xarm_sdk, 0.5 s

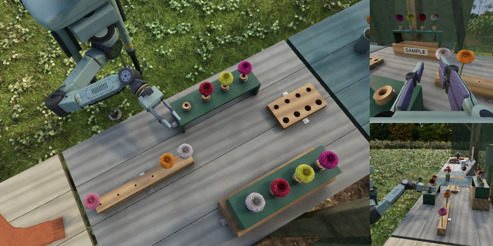R 786 -26 168, 99 7 -14, 7 -100 0, 34. Base. Camera 1174 -209 1212, -31 19 -93, 63 78 -5
arm.set_servo_cartesian([785.8, -25.9, 167.8, 179.1, -81.8, 5.1])
arm.set_gripper_position(241)
base.move(0.0, 0.0, 0.0)

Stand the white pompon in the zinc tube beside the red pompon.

arm.set_servo_cartesian([842.1, -72.9, 107.9, 180.2, -82.0, 9.6])
base.move(0.1, 0.1, 0.0)
